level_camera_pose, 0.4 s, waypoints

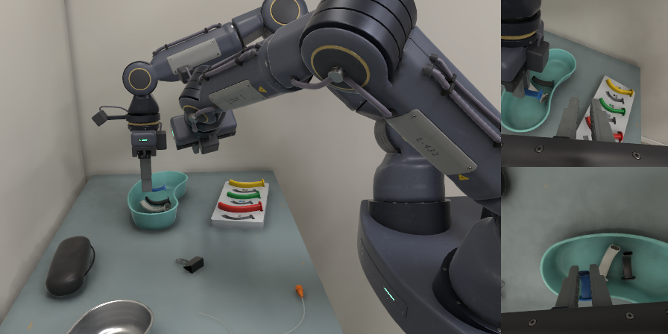R -216 373 910, 1 99 -10, -19 10 98, 13. L -94 276 881, -13 61 78, 94 -18 30, 14. Camera 453, 0 34 94, 100 -1 0
R446593478501599490481510598013 L476569470487561578594482530014

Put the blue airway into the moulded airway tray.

R460582484508585448486553584009 L475573476487561578594482530014
